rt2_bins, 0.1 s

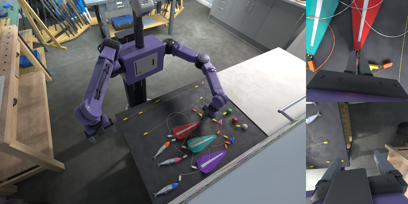R 488 -468 274, 0 0 -100, 0 -100 0, 94. L 637 153 29, -3 -34 -94, -100 10 0, 11. Base. Camera 857 -427 934, -49 33 -81, 55 83 1

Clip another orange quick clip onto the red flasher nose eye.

0 128 128 128 128 128 128 0 129 128 125 128 128 128 255 128 128 128
